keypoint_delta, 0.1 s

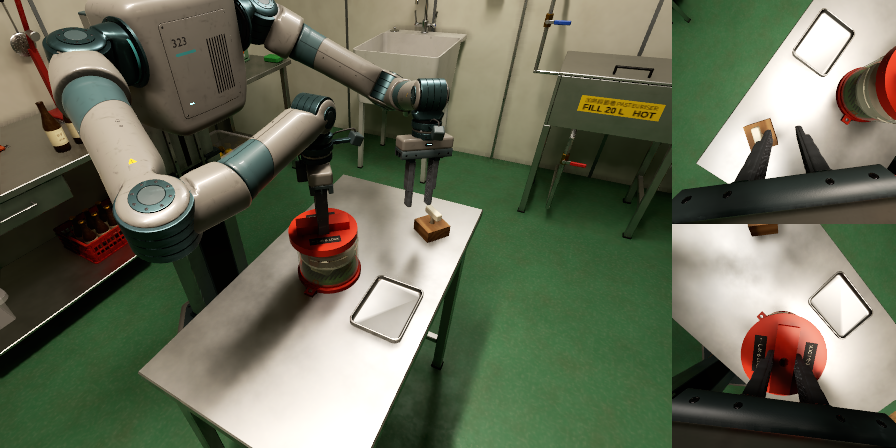R -57 543 701, 0 100 0, 14 0 -99, 36. L 182 573 818, -5 98 -18, -97 -9 -23, 43. Camera 700, -3 62 79, 100 5 0

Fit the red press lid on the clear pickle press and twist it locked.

R506507507502500492502500508 L536509503515508526503500536
